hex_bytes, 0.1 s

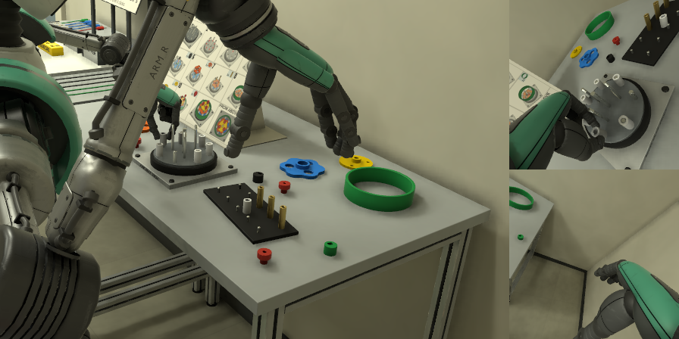R 51 256 636, 0 100 0, 95 0 32, 96, tips 15 -12 123, 21 106 124, 4 106 125, -13 107 122, -28 104 102. L -173 552 1382, 1 100 2, -99 2 -11, 4, tips 15 -32 124, 16 -58 125, 6 -45 63, -10 -43 55, -22 -42 51. Base. Camera 1469, 3 41 91, 100 -7 0

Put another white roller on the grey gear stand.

8008008008008008000008008008008008008008008008008008008008008008007FE80181D800800800FFF800800800800800800800800800800800800800800800800800800
